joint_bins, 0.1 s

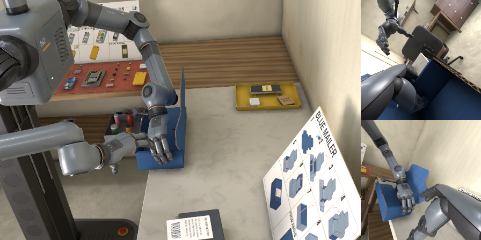R joints -42 68 16 139 112 -35 -41, 366 -225 973, 11 48 -87, 68 60 41, 96, tips 17 -13 122, 29 106 123, 6 107 125, -18 107 121. L joints 51 44 -87 94 -77 11 112, 432 -80 845, 28 -27 -92, 6 96 -26, 20, tips 16 -29 123, 25 -66 124, 6 -66 124, -14 -68 121. Torso joints 717. Base. Camera 660 -1117 1686, -13 82 -55, 99 9 -10

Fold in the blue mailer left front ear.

128 128 128 128 128 128 128 255 128 128 128 128 128 128 128 128 128 128 128 128 142 131 128 139 93 138 177 87 128 128 128 128 128 128 128 128 128 128 128 128 128 128 128 128
